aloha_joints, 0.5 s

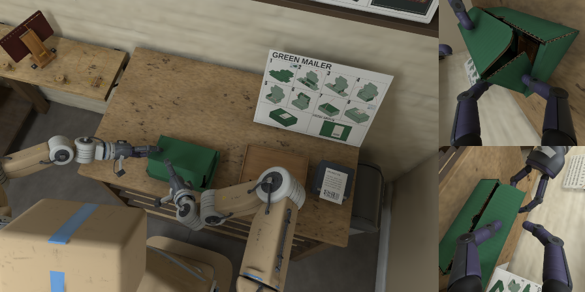R joints 89 6 -130 118 1 -63 114, 379 49 1013, 63 57 -53, 39 36 85, 36, tips 0 -26 145, 0 27 146. L joints 43 51 -70 99 -21 3 40, 440 132 962, 40 -78 -48, -3 52 -86, 42, tips 0 26 144, 0 -33 147. Torso joints 605. Base. Camera 62 -215 2073, 38 11 -92, 28 -96 0
[0.742, 0.886, -1.227, 1.736, -0.361, 0.050, 0.697, 0.33, 0.000, 0.026, 0.144, 0.000, -0.033, 0.147, 1.560, 0.107, -2.262, 2.064, 0.015, -1.101, 1.984, 0.28, 0.000, -0.026, 0.145, 0.000, 0.027, 0.146, 0.605, 0.000, 0.000, 0.000]

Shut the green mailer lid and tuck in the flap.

[0.739, 0.879, -1.230, 1.723, -0.362, 0.056, 0.695, 0.49, 0.000, 0.043, 0.147, 0.000, -0.035, 0.147, 1.417, 0.112, -2.202, 1.891, 0.096, -1.012, 1.794, 0.32, 0.000, -0.030, 0.147, 0.000, 0.027, 0.146, 0.606, 0.000, 0.000, 0.000]
